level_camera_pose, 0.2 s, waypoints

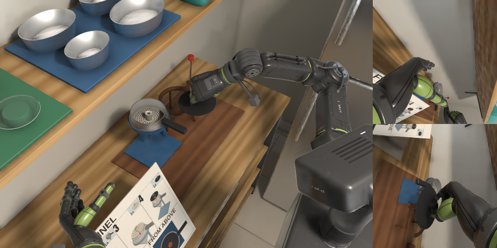R 59 764 766, -24 86 45, -88 0 -47, 11, tips 15 27 124, 15 61 126, 7 45 63, -10 43 56, -22 42 51. L -198 675 390, 22 -11 97, 87 -43 -25, 96, tips 15 12 123, 21 -106 124, 4 -106 125, -13 -107 122, -28 -104 102. Base. Camera 1060, 2 76 66, 100 -3 0
R515691441476586545412500453011t500500500i500500500m500500500r500500500l500500500 L450669348522489597587457475096t500500500i500500500m500500500r500500500l500500500 B500500500

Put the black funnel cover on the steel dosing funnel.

R491691443473586543415500448000t501518495i503483494r499499500l501499500 L451669347522489597587457475096
